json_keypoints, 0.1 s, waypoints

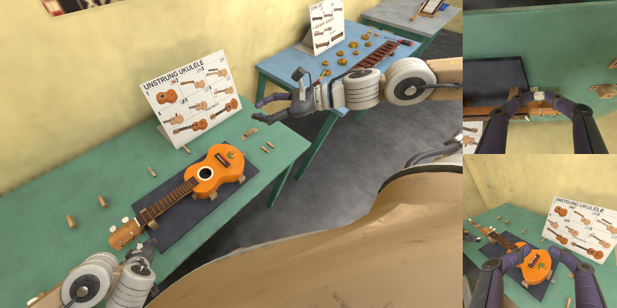R 400 -294 329, 63 62 -47, 70 -71 0, 27, tips 0 -22 146, 0 21 146. L 298 160 51, 55 13 -82, -23 97 0, 14, tips 0 15 146, 0 -16 146. Base. Head -28 54. Camera 78 -36 685, 51 -27 -81, -47 -88 0
{"right": {"points": [324.5, -368.2, 385.8, 383.2, -277.0, 329.5, 416.1, -310.2, 329.4], "thumb": [0.0, -22.0, 145.8], "index": [0.0, 21.4, 146.2]}, "left": {"points": [231.9, 144.3, 149.4, 294.5, 176.7, 50.7, 302.3, 143.3, 50.7], "thumb": [0.0, 14.9, 145.7], "index": [0.0, -16.1, 145.9]}, "base": [0.0, 0.0, 0.000], "head": [-0.491, 0.945]}

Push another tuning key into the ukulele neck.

{"right": {"points": [324.6, -367.9, 385.1, 383.5, -276.9, 328.8, 416.0, -309.7, 328.7], "thumb": [0.0, -22.1, 145.8], "index": [0.0, 20.6, 145.7]}, "left": {"points": [234.9, 144.1, 148.6, 299.8, 170.6, 50.7, 304.6, 150.5, 50.6], "thumb": [0.0, 3.3, 140.3], "index": [0.0, 2.5, 137.8]}, "head": [-0.485, 0.943]}
